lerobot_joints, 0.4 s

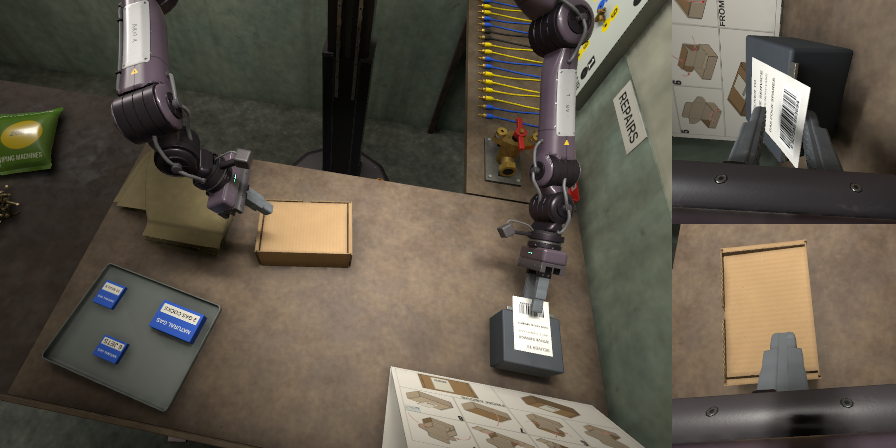R joints 75 19 -80 47 -74 20 16, 601 -55 199, -10 57 -82, 99 17 0, 0. L joints 31 55 -58 52 2 8 -17, 649 528 86, 87 0 -50, -50 0 -87, 31. Torso joints 891. Base. Camera 968 143 857, -48 -7 -87, -19 98 3
{"right_j1.pos": 74.9, "right_j2.pos": 19.3, "right_j3.pos": -79.8, "right_j4.pos": 46.7, "right_j5.pos": -74.1, "right_j6.pos": 20.1, "right_j7.pos": 16.1, "right_grip.pos": 0, "left_j1.pos": 30.6, "left_j2.pos": 55.0, "left_j3.pos": -57.8, "left_j4.pos": 51.6, "left_j5.pos": 2.4, "left_j6.pos": 8.4, "left_j7.pos": -17.3, "left_grip.pos": 28, "t1.pos": 891.2, "forward.pos": 0.0, "left.pos": 0.0, "turn_left.pos": 0.0}

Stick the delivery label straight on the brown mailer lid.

{"right_j1.pos": 74.9, "right_j2.pos": 19.2, "right_j3.pos": -79.9, "right_j4.pos": 46.5, "right_j5.pos": -74.1, "right_j6.pos": 20.2, "right_j7.pos": 16.0, "right_grip.pos": 0, "left_j1.pos": 29.7, "left_j2.pos": 56.9, "left_j3.pos": -57.4, "left_j4.pos": 54.6, "left_j5.pos": 2.3, "left_j6.pos": 7.2, "left_j7.pos": -16.6, "left_grip.pos": 0, "t1.pos": 891.2, "forward.pos": 0.0, "left.pos": 0.0, "turn_left.pos": 0.0}
